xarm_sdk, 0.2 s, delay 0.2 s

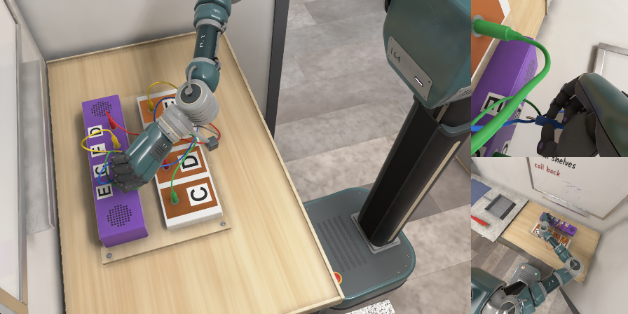R 685 -64 107, 81 -34 -48, 41 91 4, 1, tips 18 34 106, 19 56 109, 7 44 64, -10 42 57, -21 41 52. Base. Camera 618 459 824, -20 -54 -82, -94 35 -1
arm.set_servo_cartesian([685.0, -63.5, 107.2, 174.7, 61.4, 150.9])
arm.set_gripper_position(7)
arm.move_thumb(17.7, 34.3, 106.3)
arm.move_index(18.8, 55.9, 108.6)
arm.move_middle(6.8, 44.2, 64.4)
arm.move_ring(-9.7, 42.1, 57.3)
arm.move_little(-21.3, 41.0, 52.2)
base.move(0.0, 0.0, 0.0)

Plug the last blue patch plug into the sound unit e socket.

arm.set_servo_cartesian([684.8, -62.4, 102.7, 173.2, 61.0, 149.9])
arm.set_gripper_position(0)
arm.move_thumb(17.9, 37.7, 104.8)
arm.move_index(19.5, 51.8, 107.1)
arm.move_middle(6.8, 44.2, 64.5)
arm.move_ring(-9.8, 42.0, 57.1)
arm.move_little(-20.9, 41.0, 52.3)
